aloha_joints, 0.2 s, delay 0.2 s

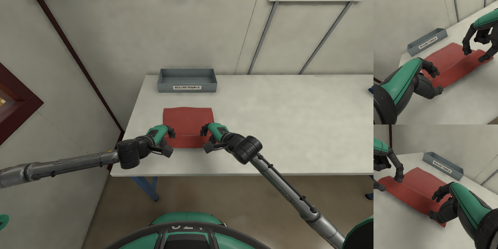R joints 0 33 -28 128 10 -55 41, 427 -79 865, 20 30 -93, 96 13 24, 31, tips 15 24 124, 24 70 126, 6 70 125, -10 40 66, -22 39 60. L joints 49 58 -82 129 2 -51 89, 416 68 865, 20 -30 -93, -96 14 -25, 31, tips 15 -23 124, 24 -70 126, 6 -70 125, -10 -41 66, -22 -39 59. Torso joints 290. Base. Head 0 46. Camera 114 0 1340, 64 0 -77, 0 -100 0
[0.850, 1.018, -1.430, 2.252, 0.034, -0.898, 1.557, 0.33, 0.015, -0.023, 0.124, 0.024, -0.070, 0.126, 0.006, -0.070, 0.125, -0.010, -0.041, 0.066, -0.022, -0.039, 0.059, 0.008, 0.580, -0.484, 2.230, 0.168, -0.958, 0.720, 0.33, 0.015, 0.024, 0.124, 0.024, 0.070, 0.126, 0.006, 0.070, 0.125, -0.010, 0.040, 0.066, -0.022, 0.039, 0.060, 0.290, 0.000, 0.000, 0.000, -0.001, 0.799]

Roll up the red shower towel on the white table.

[0.891, 0.998, -1.423, 2.213, 0.158, -0.898, 1.512, 0.24, 0.015, -0.026, 0.124, 0.024, -0.067, 0.125, 0.006, -0.068, 0.125, -0.010, -0.040, 0.066, -0.021, -0.039, 0.059, 0.066, 0.563, -0.490, 2.192, 0.229, -1.021, 0.710, 0.25, 0.015, 0.026, 0.124, 0.024, 0.067, 0.125, 0.006, 0.068, 0.125, -0.011, 0.040, 0.066, -0.021, 0.039, 0.060, 0.290, 0.000, 0.000, 0.000, -0.001, 0.799]
